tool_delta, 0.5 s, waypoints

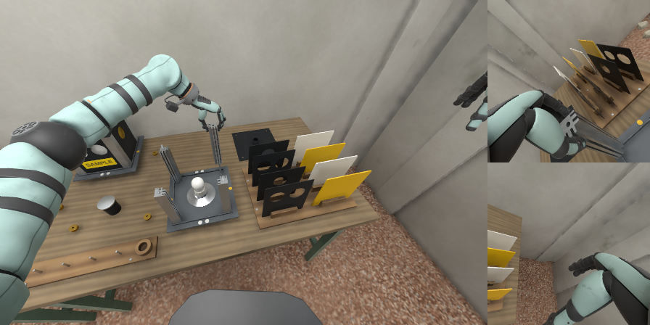R 431 186 299, 0 100 0, 53 0 85, 81, tips 13 -10 103, 18 89 104, 3 90 105. L -104 358 483, 0 100 -3, -97 0 -24, 24, tips 12 -19 104, 17 -55 106, 3 -56 105. Base. Head 2 42. Camera 1393, 0 74 67, 100 0 0

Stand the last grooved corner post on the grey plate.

R500500500 L498500563500500500485t502484496i500513496m500504499 B500500500 E501500
